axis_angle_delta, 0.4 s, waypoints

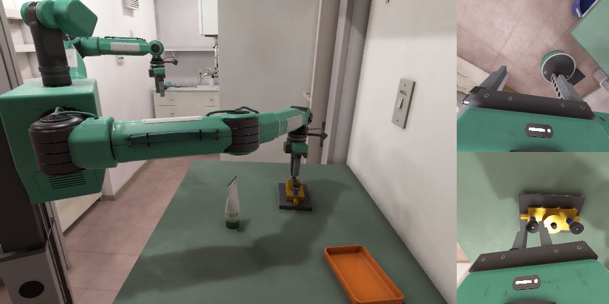R 786 -128 1096, 0 0 -100, -30 -95 0, 25. L 418 525 1319, 0 0 -100, 0 -100 0, 110. Base. Camera 189 -931 1546, 35 86 -36, 92 -38 -1

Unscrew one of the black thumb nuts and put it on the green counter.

right position: 0.0 0.0 0.0; rotation: -0.01 0.01 1.00 49.8; gripper: 0.0
left position: 0.0 0.0 0.0; rotation: 0.83 -0.55 0.03 0.1
base: 0.0 0.0 0.0
